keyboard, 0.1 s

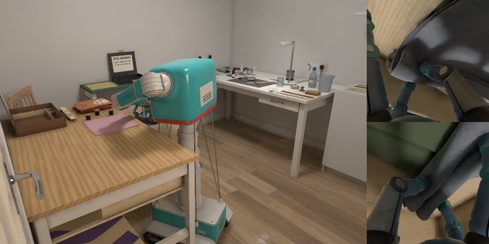R -356 680 1975, -25 95 -17, -77 -30 -56, 9, tips 0 -8 122, 77 0 121, 0 15 122, -75 0 122. L -214 676 1804, 24 93 29, -79 36 -50, 3, tips 0 -5 120, 83 0 119, 0 -22 122, -75 0 121. Base. Camera 1383, -1 35 94, 100 2 0

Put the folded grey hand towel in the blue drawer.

R> x9 L> x3 middle 0 1 0
